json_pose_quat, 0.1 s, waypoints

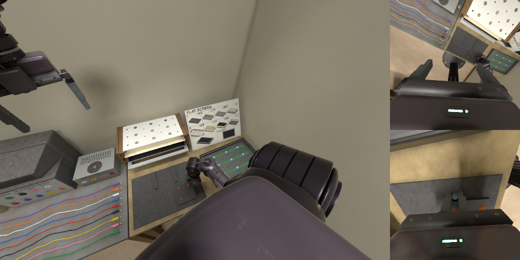R 339 -259 13, 0 0 -100, -93 38 0, 15. L 512 24 604, 0 0 -100, 0 -100 0, 110. Base. Head -43 47. Camera 113 -56 806, 50 -46 -73, -68 -73 0
{"right": {"position": [0.339, -0.259, 0.013], "rotation": [0.002, 0.559, -0.829, -0.001], "gripper": 0.015}, "left": {"position": [0.512, 0.024, 0.604], "rotation": [0.001, -1.000, 0.000, 0.001], "gripper": 0.110}, "base": [0.000, 0.000, 0.000], "head": [-0.748, 0.821]}

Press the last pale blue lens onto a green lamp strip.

{"right": {"position": [0.337, -0.264, 0.048], "rotation": [-0.001, 0.559, -0.829, 0.000], "gripper": 0.000}, "left": {"position": [0.512, 0.025, 0.604], "rotation": [0.001, -1.000, 0.000, 0.000]}, "head": [-0.746, 0.821]}
